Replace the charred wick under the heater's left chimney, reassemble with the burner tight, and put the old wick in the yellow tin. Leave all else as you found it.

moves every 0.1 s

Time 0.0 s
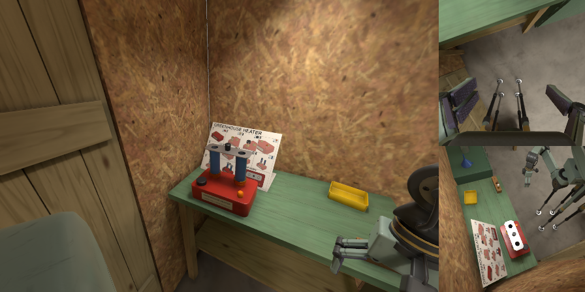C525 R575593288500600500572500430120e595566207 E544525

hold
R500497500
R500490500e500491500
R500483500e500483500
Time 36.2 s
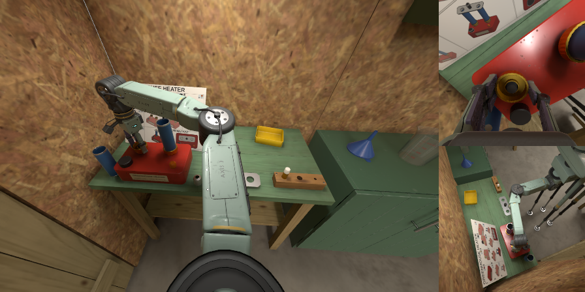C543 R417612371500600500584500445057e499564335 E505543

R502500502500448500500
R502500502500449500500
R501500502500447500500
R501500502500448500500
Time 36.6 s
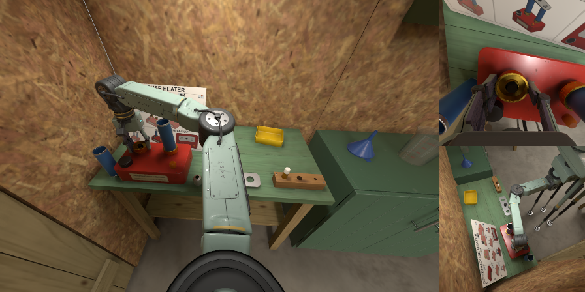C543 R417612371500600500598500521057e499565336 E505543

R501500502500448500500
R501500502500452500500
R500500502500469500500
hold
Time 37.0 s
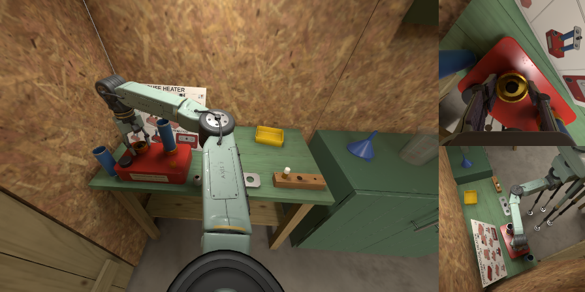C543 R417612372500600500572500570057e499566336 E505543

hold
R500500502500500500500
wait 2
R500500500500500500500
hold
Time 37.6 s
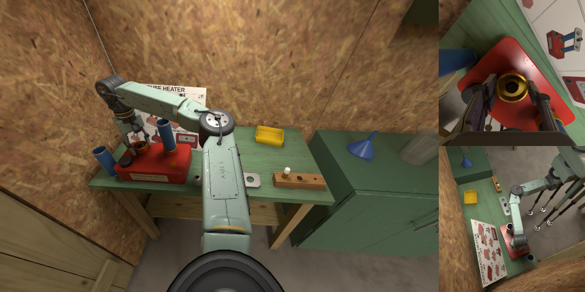C543 R417612371500600500571500571057e499566336 E505543

hold
hold
R500500500500500500515
R500500500500500500510
hold
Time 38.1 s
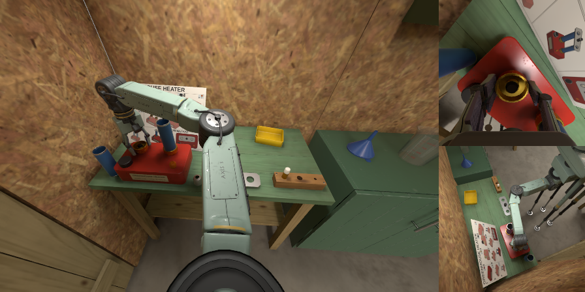C543 R417612371500600500571500571064e499566336 E505543

hold
R500500500500502500500
R500500501500520500500
R500500502500541500500
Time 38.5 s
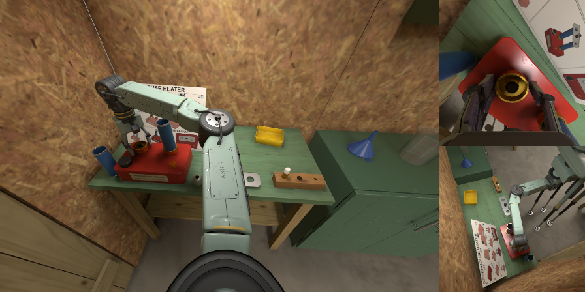C543 R417612372500600500579500561067e499566336 E505543

R500500501501551500500
R500500500500554500500
R500500500500554500500
R500500500500553500500
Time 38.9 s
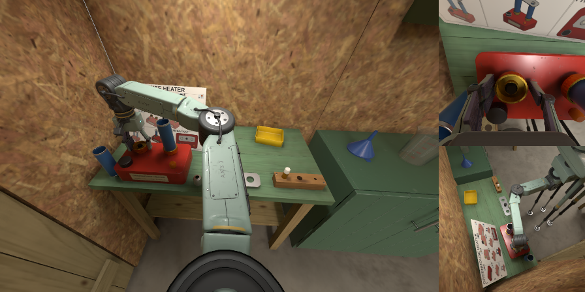C543 R417612372500600500599500486067e499564335 E505543

R500500500500554500500
R500500500500553500500
R500500500500554500500
R500500500500555500500
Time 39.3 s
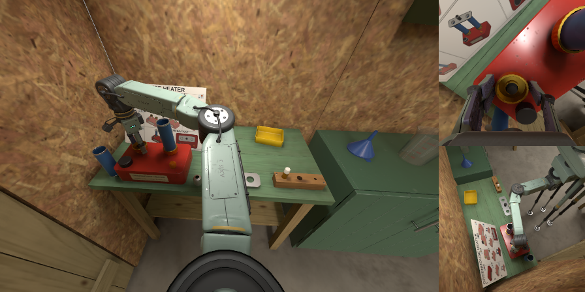C543 R417612372500600500557500418067e499562335 E505543

R500500500500554500500
R500499500500554500500
R500499500501553500500
R500500500501553500500
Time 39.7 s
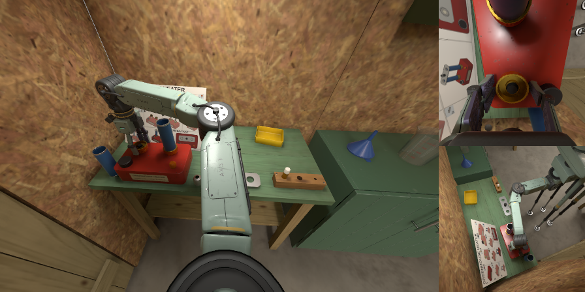C543 R417612372500600500479500402067e499560334 E505543

R500501500500553500500
R500500500500555501500e501498500
R500500500500554500500
R500500500500554500500
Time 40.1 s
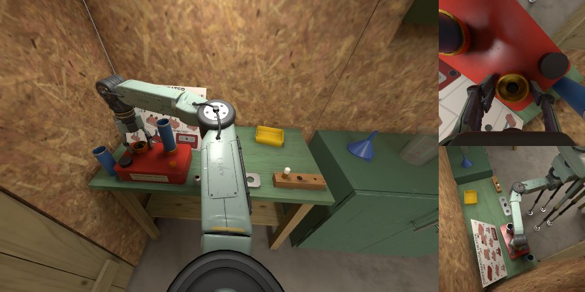C543 R417612372500600500420500439067e499558334 E505543

R500500500500554500500
R500500500500553500500
R500500500500553500500
R500499500500554500500
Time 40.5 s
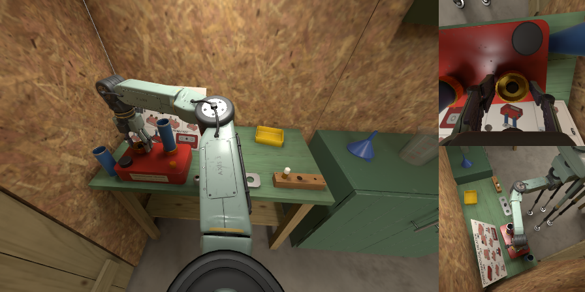C543 R417612372500600500404500527067e499555333 E505543

R500500500500555500500
R500500500500555500500
R500500500500553500500
R500500500500553500500
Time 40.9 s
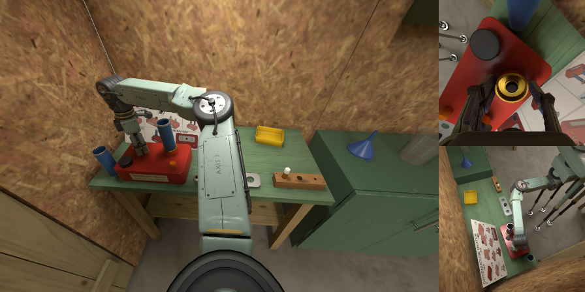C543 R417612372500600500454500589067e499552332 E505543

R500500500500536500500
R500500500
R500500500500502500500
R500500500500500500480
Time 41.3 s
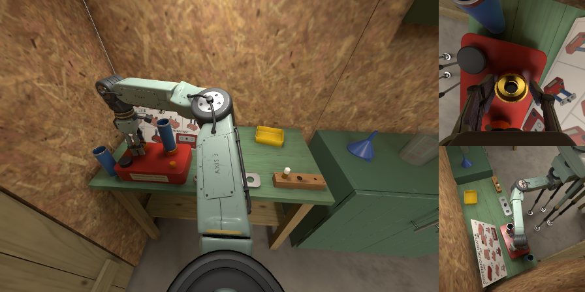C543 R417612372500600500484500599067e498550332 E505543

hold
hold
hold
hold
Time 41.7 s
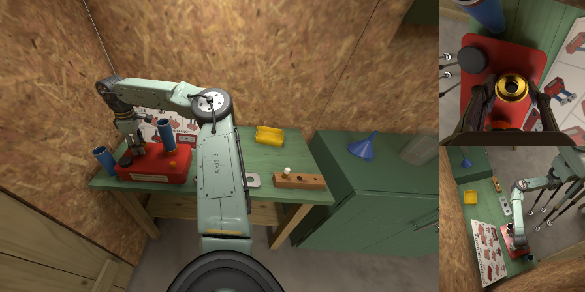C543 R417612372500600500484500599058e498550332 E505543

hold
R500500500500499500500
R500500500500482500500
R500500500500460500500
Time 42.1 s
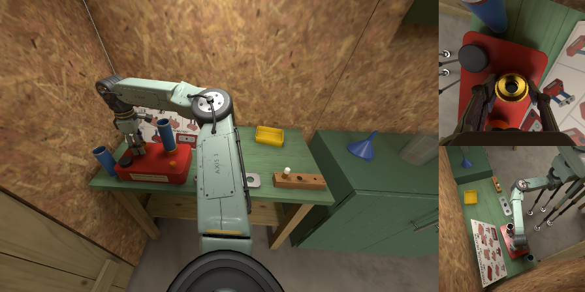C543 R417612372500600500474500596057e498551332 E505543

R500500500500449500500
R500500500500446500500
R500500500500446500500
R500500500500445500500
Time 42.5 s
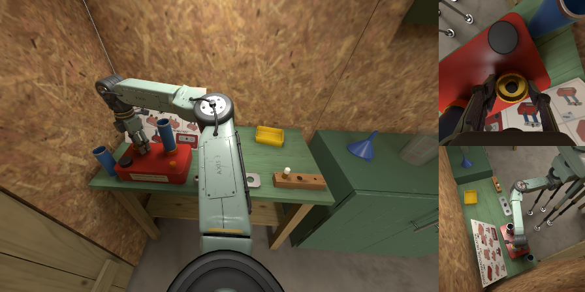C543 R417612372500600500413500549057e499554333 E505543

R500500500500446500500
R501500500500445500500
R501500500500446500500
R501500500500447500500
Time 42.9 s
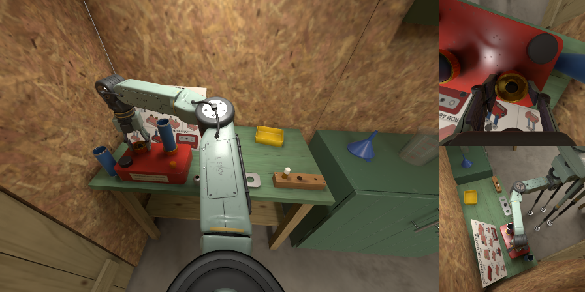C543 R417612372500600500405500469057e499557334 E505543

R501500500500446500500
R501500500500446500500
R501500500500445500500
R501500500500445500500
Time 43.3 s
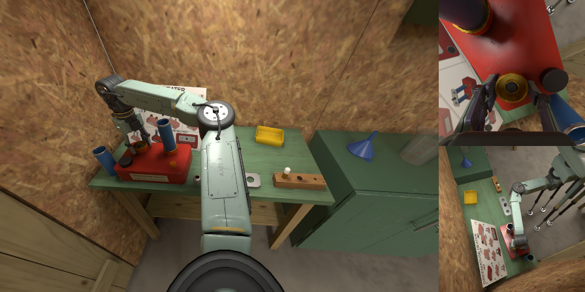C543 R417612372500600500458500409057e499560334 E505543

R502500500500446500500
R502500501500446500500
R502500501500446499500
R501500501500447499500
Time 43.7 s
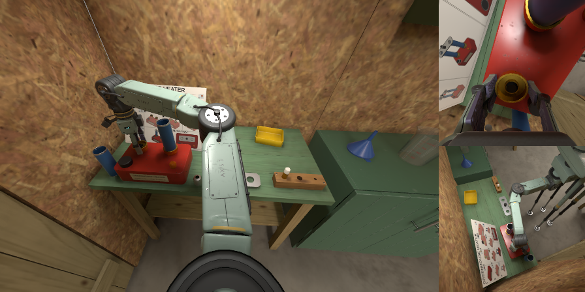C543 R417612372500600500538500407057e499562335 E505543

R501500501500447500500
R501500501500446500500
R501500501500445500500
R501500501500446500500
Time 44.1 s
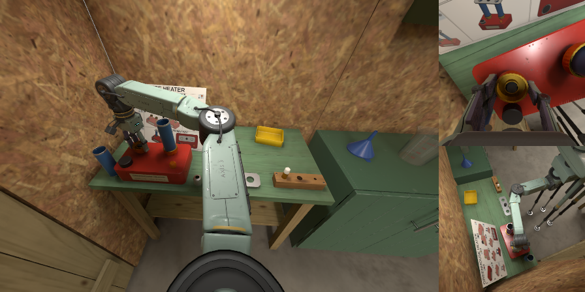C543 R417612372500600500594500465057e499563335 E505543

R501500502500447500500
R501500502501446500500
R501500501501445500500
R500500501500448500500
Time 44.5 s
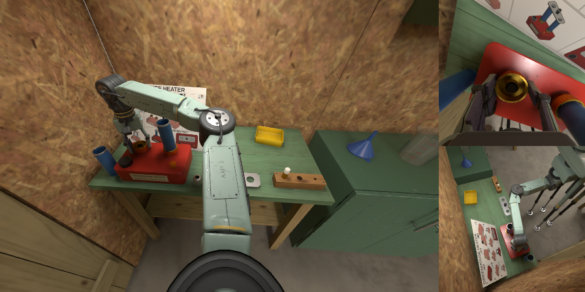C543 R417612372500600500590500544057e499565335 E505543

R500500501500465500500
R500500501500487500500
R500500501500497500500
hold
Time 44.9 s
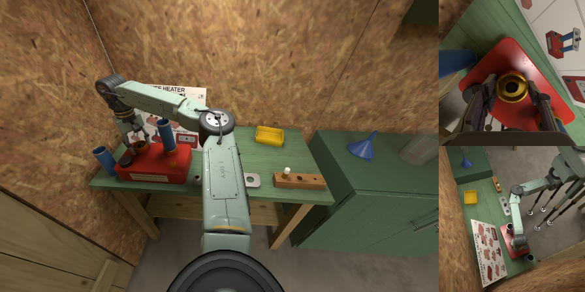C543 R417612372500600500571500570057e499565336 E505543

hold
R500500501501501500515
R500500501501501500510
hold
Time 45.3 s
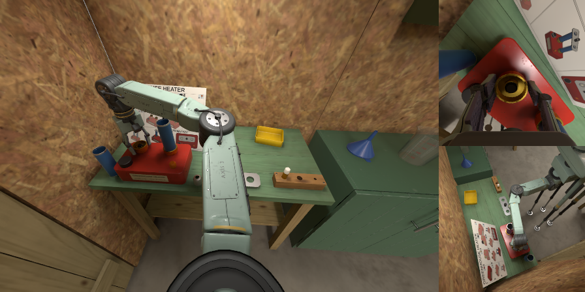C543 R417612372500600500572500570063e499565335 E505543

hold
R500500500500501500500
R500500500500518500500
R500500500500540500500
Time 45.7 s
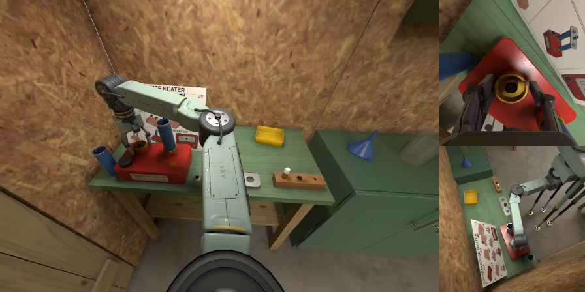C543 R417612372500600500579500562067e499565335 E505543

R500500500500552500500e499501500
R500500500500553500500
R500500500500554500500
R500500500500555500500
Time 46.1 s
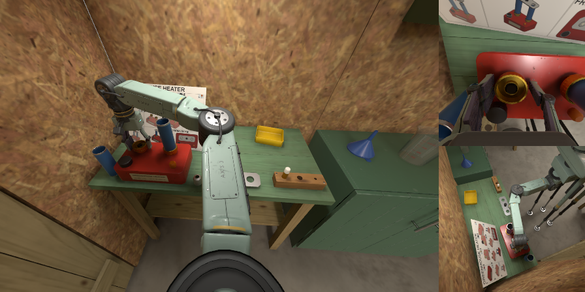C543 R417611372501600500599500487067e499564335 E505543

R500500499500554501500
R500500500500554501500
R500500500500554500500
R500500500500555500500
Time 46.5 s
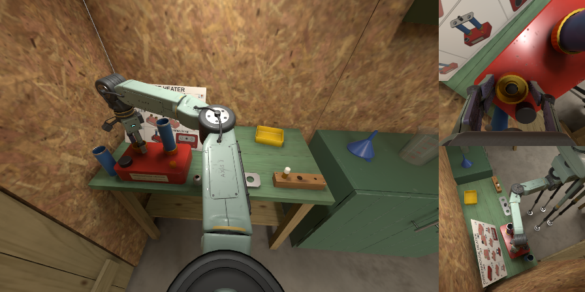C543 R417611372500600500558500419067e499562335 E505543

R500500500500555500500
R500500500500555500500
R499500500500553500500
R500499500500553501500
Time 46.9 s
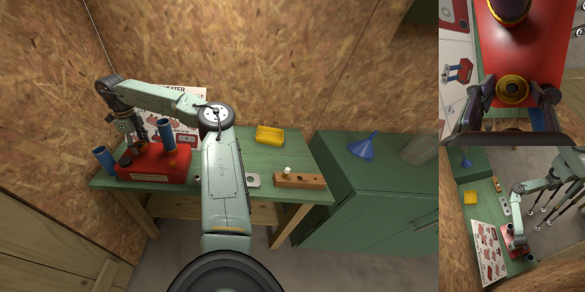C543 R417611372500600500480500402067e499560334 E505543

R500500500500554500500
R500500500500554500500
R499500500500554500500
R501500500500553500500
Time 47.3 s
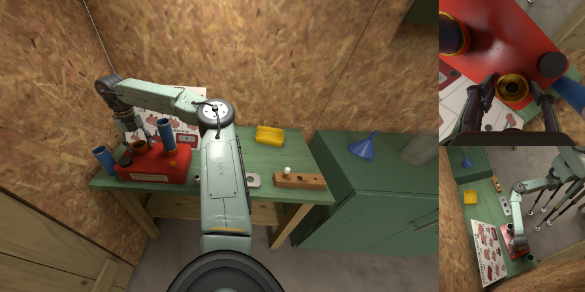C543 R417611372500600500414500449067e499557334 E505543

R501500500500553500500
R500499500500553500500
R499500500500555500500
R500500500500555500500
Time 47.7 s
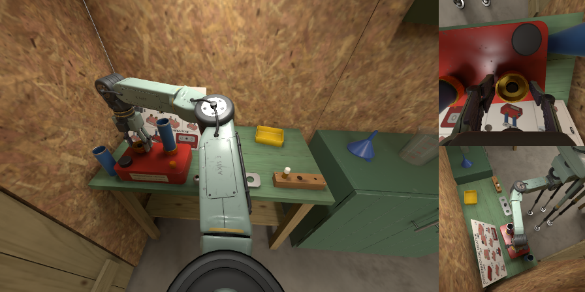C543 R417611372500600500404500527067e499554333 E505543

R501500500500554500500
R500500500500554500500
R500500500500555500500e499495499
R499499500500552500500
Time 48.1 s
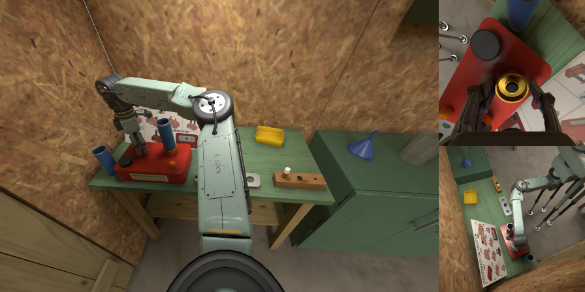C543 R417612372500600500455500589067e499552332 E505543

R500500500500535500500
R500500500500514500500
hold
R500500500500500500480
